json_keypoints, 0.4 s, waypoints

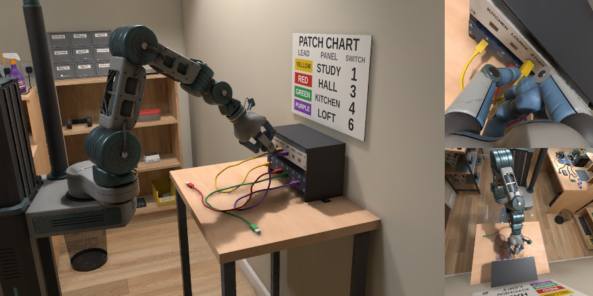R 611 16 977, 65 8 -75, 12 -99 0, 3, tips 0 -9 159, -15 0 129, 0 12 159, 23 0 97. Base. Camera 234 -1149 1372, 18 94 -30, 98 -20 -4
{"arm": {"points": [532.0, 6.3, 1066.9, 609.1, 27.1, 976.7, 611.9, 4.7, 976.7], "thumb": [0.0, -9.1, 158.6], "index": [-14.9, 0.0, 129.4], "middle": [0.0, 12.4, 158.5], "ring": [22.7, 0.0, 96.7]}, "base": [0.0, 0.0, 0.000]}

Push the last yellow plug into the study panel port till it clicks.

{"arm": {"points": [549.3, 7.5, 1065.9, 627.7, 27.0, 976.6, 630.1, 7.1, 976.6], "thumb": [0.0, 4.4, 149.8], "index": [-17.8, 0.0, 126.8], "middle": [0.0, -8.2, 146.8], "ring": [23.5, 0.0, 98.3]}, "base": [0.2, 0.0, 0.000]}
